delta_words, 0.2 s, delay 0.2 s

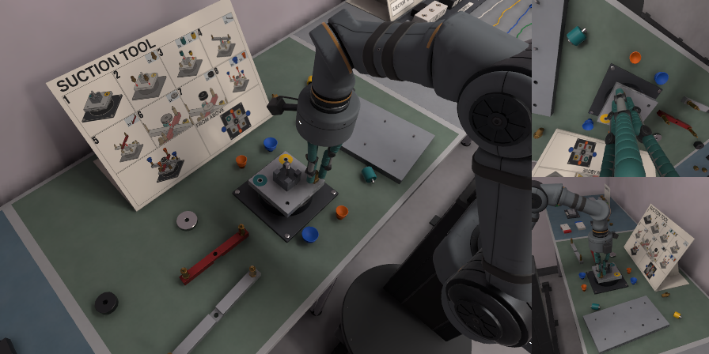R 103 589 428, 0 100 0, 42 0 -91, 15. Camera 675, 0 82 58, 100 0 0

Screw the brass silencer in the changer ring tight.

R left 1 cw 54 close 6
